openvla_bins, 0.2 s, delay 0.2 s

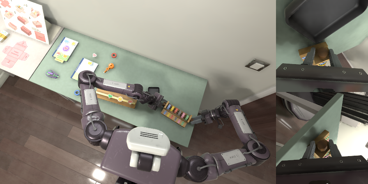R 376 197 1104, -80 37 48, -37 33 -87, 39. L 181 84 1140, 66 23 72, 49 -86 -17, 39. Base. Camera 1151, 1 -32 -95

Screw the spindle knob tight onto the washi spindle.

128 129 127 171 154 119 91 129 128 127 103 111 133 91 128 128 128
